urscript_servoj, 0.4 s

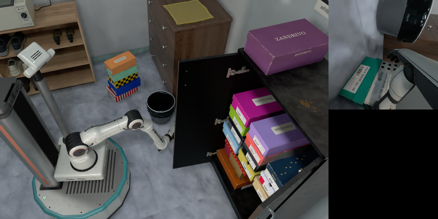R joints -22 77 83 -15 -57 -45, 747 357 113, 87 9 -49, -11 99 0, 136, tips 22 -43 159, 30 174 158, 6 175 159, -17 176 154, -42 171 126. Torso joints 6. Base. Camera 529 -818 1870, 3 64 -77, 100 -5 0
servoj([-0.3910, 1.3471, 1.4494, -0.2638, -1.0035, -0.7919])
rq_move(0)
set_thumb([0.022, -0.043, 0.159])
set_index([0.030, 0.174, 0.158])
set_middle([0.006, 0.175, 0.159])
set_ring([-0.017, 0.176, 0.154])
set_little([-0.042, 0.171, 0.126])
set_torso([0.006])
set_base([0.000, 0.000, 0.0000])

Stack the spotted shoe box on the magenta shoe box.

servoj([-0.3805, 1.3688, 1.3833, -0.3108, -0.9621, -0.7667])
set_thumb([0.022, -0.039, 0.162])
set_index([0.030, 0.170, 0.162])
set_middle([0.006, 0.170, 0.163])
set_ring([-0.017, 0.170, 0.159])
set_little([-0.041, 0.166, 0.131])
